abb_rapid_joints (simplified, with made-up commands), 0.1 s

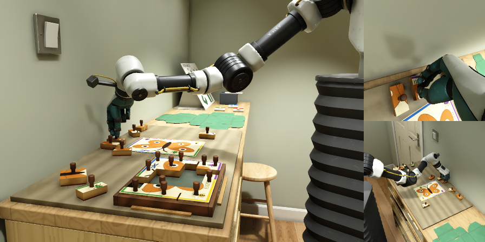R joints 28 37 55 -5 -88 90, 404 -652 52, 0 0 -100, -32 -95 0, 4, tips 15 37 124, 24 56 126, 6 57 125, -10 40 64, -21 40 58. Torso joints 436. Base. Camera 970 163 277, -72 -67 -19, -68 73 1
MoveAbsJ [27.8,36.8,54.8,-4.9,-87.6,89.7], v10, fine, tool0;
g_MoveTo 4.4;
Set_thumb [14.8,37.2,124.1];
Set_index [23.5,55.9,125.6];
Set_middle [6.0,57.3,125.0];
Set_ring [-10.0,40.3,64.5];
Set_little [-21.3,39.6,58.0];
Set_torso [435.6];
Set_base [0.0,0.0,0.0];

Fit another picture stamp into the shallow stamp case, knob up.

MoveAbsJ [27.6,36.9,55.5,-4.7,-88.2,89.6], v30, fine, tool0;
g_MoveTo 0.0;
Set_thumb [15.9,45.0,122.1];
Set_index [22.5,52.4,124.7];
Set_middle [5.7,55.0,123.9];
Set_ring [-10.0,40.3,61.5];
Set_little [-20.2,39.6,56.1];
